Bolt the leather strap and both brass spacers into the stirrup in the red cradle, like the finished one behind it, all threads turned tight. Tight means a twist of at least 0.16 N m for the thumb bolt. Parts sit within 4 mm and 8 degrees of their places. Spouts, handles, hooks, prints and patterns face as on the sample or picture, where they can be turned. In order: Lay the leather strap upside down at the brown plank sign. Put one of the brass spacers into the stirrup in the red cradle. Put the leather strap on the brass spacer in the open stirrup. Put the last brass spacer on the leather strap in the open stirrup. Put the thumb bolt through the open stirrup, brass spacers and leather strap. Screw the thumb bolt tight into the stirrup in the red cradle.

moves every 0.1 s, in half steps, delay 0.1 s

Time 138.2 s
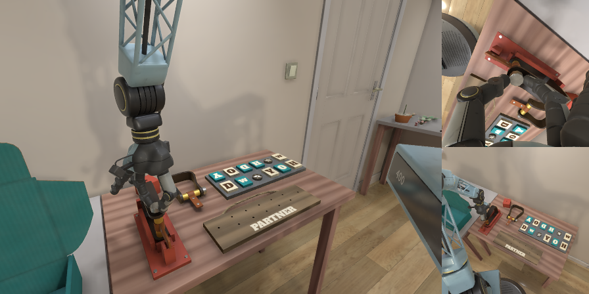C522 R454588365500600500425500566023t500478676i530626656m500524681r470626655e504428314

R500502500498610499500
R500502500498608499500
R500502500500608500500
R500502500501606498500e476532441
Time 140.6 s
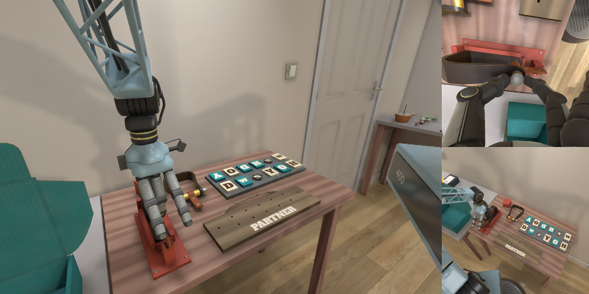C522 R453588364500600500558500419023t500478675i530626656m500525681r470626655e488457273

R500502500500494500500m500501500
R500500500500492500500
R503500500500486500500t500501499m500502500
R501500498500478500500t500500499m500502500
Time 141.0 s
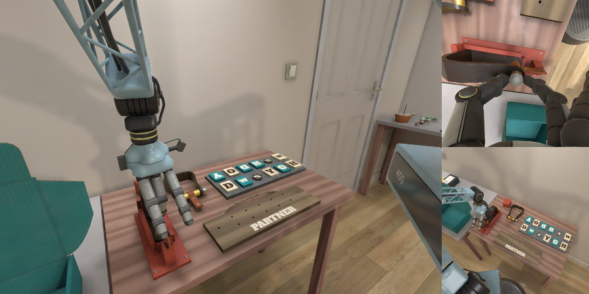C522 R453588364501600500561500421027t500475676i530626656m500526681r470626655e488456274

R501500498500474500500t500497500m500505500
R500500500502470501500t500492500i500499501m500506499r500499501
R500500500500450503500t500489500m500505498
R500498500499424502500t500490500m500502498e510472524
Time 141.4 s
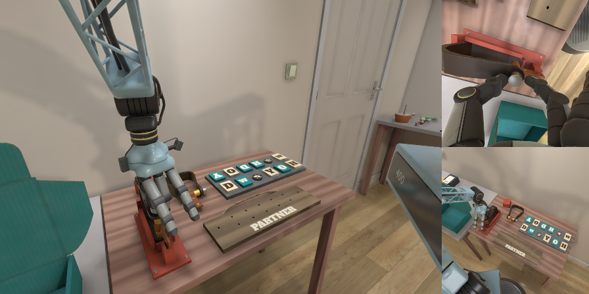C522 R453589364500600501576500435036t500471676i530626656m500530680r470626656e489453276

R502498501500410500500t500496500m500500498r500499501
R502500501501406498500t500501500m500499499
R501500498500406500500t500503500
R500498500500404500500t500503500e513468536
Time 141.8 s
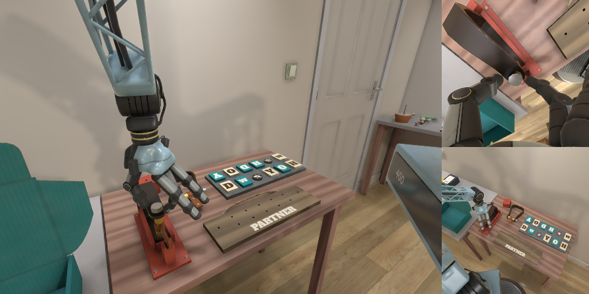C522 R453589364500600500600500491042t500465676i530625656m500531678r470625657e492446283

R502498501500402500500
R500500500500402500500
R502500501500402500500e515468540
R502498501500402500500
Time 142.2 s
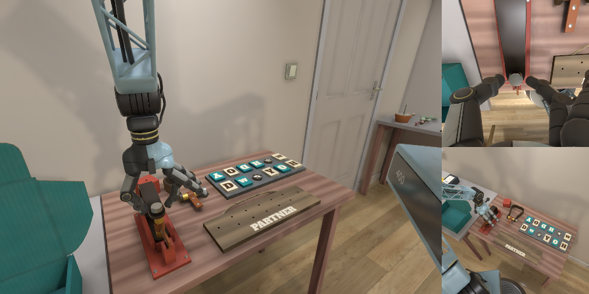C522 R453589364500600500583500556040t500467676i530625656m500531678r470625657e495440291

R502498501500400500500
R502500501500398500500
R502500504500398500500e518474547
R502500501500398500500
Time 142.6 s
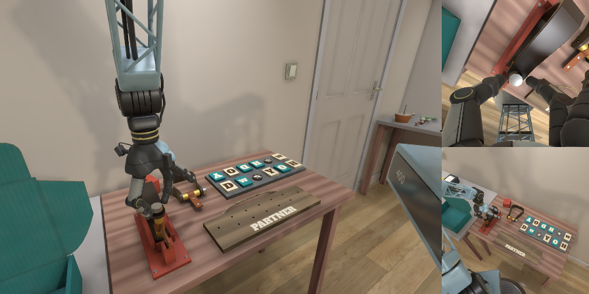C522 R454589364500600500527500596040t500467676i530625656m500531678r470625657e498434300

R500498500500396500500
R499498502500394500500
R500498503500390500500
R500500500500388500500e520482551
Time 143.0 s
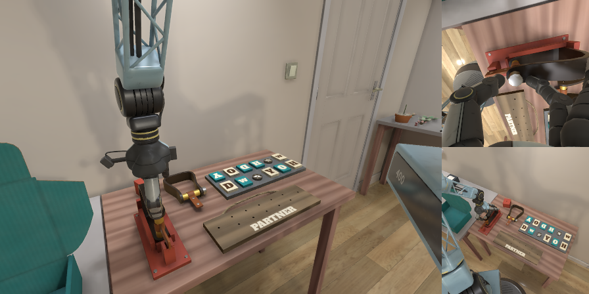C522 R454588364500600500455500589040t500467676i530625656m500531678r470625657e503429310

R499500502500388500500
R499500502500388500500
R500500503500388500500
R500500503498398499500
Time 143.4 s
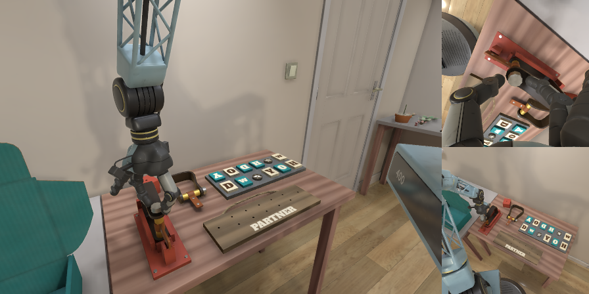C522 R453589365500600501405500531040t500467676i530625656m500531678r470625657e507426321

R499498502500436500500
hold
R501500498500498500500
hold
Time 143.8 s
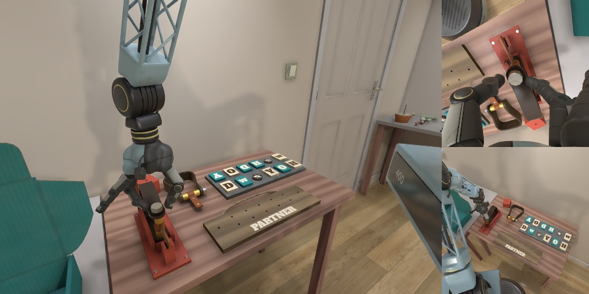C522 R453588365500600501400500493040t500467676i530625656m500531678r470625657e509425325

Rt500502500i500501499m500498500r500501499
Rt500510500m500492501
Rm500492501
Rm500491500r500501499
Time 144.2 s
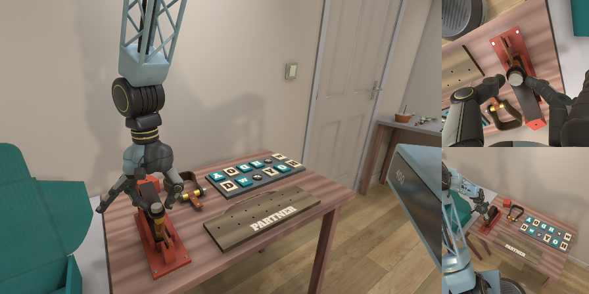C522 R453588365500600500400500493032t500472676i530626656m500527679r470626656e509425325

Rm500489499
Rt500505500m500489499
Rt500507499m500489498
Rt500510498m500488497
Rt500512497
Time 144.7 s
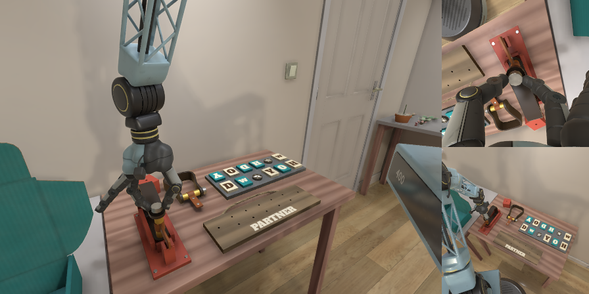C522 R454588365500600500400500493024t500476677i530626656m500523680r470626655e509425325

Rt500513496
Rt500514495
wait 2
R500502500500524500500
R500502500500550500500e487508474
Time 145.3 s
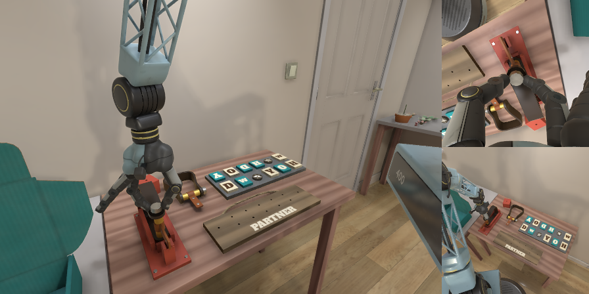C522 R454588365500600500400500494023t500477676i530626656m500524681r470626655e509425325

R500502500500580500500
R500502500498600499500
R500502500498612499500e475518443
R500502500500614500500
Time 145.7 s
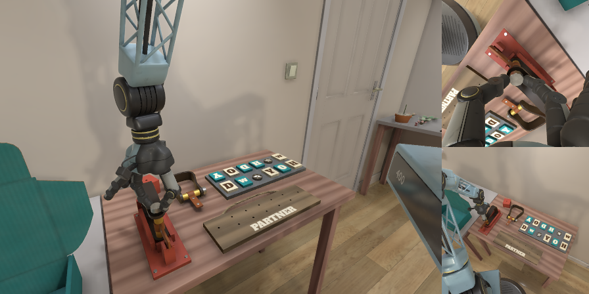C522 R454588365500600500413500550023t500477676i530626656m500524681r470626655e505427316

R500502500501612498500
R500502500500610500500
R499502502500608500500
R499500502500608500500e476528444
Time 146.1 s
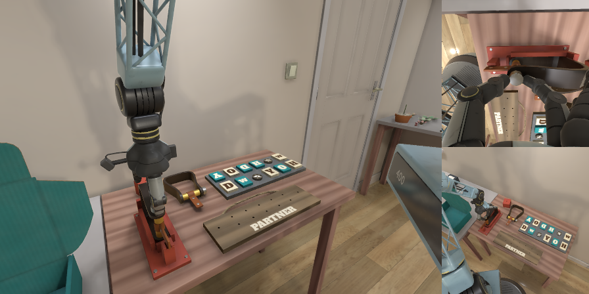C522 R454588364500600500472500596023t500477676i530626655m500524681r470626655e501431305

R499502502498606499500
R499502502500606500500
R499500502500604500500
R499502502500600500500e479534451
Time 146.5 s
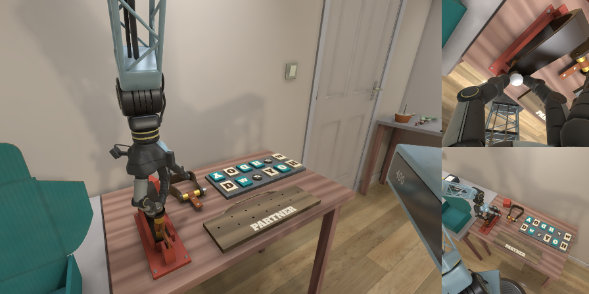C522 R454588364500600500544500590023t500477676i530626655m500524681r470626655e496437295

R499502502500598500500
R499502502500598500500
R498502503500598500500
R499502502500596500500e483536461
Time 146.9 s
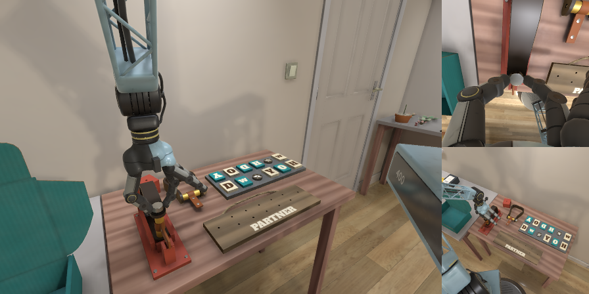C522 R454588364500600500591500541023t500478676i530626655m500524681r470626655e493443286

R499502502500596500500
R499502502499596502500
R499502502499594502500e484536467
R499502502500594500500
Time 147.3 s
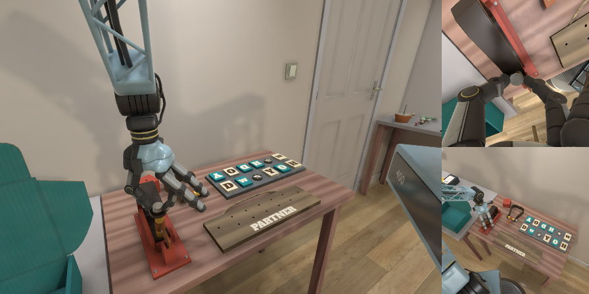C522 R453588365500600500597500475023t500478676i530626655m500525681r470626655e490450279

R500502500500594500500
R500502500500592500500
R502500501500564500500e494524481
R500502500500528500500
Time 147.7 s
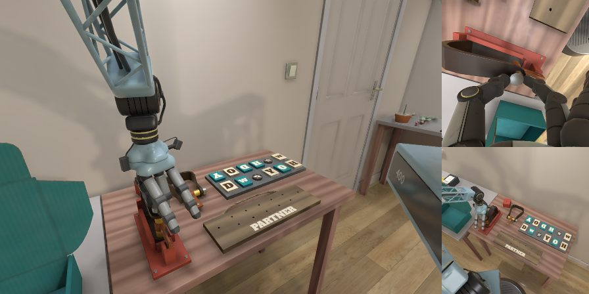C522 R453588365500600500563500422023t500478676i530626655m500525681r470626655e488456274

R500502500
hold
hold
hold
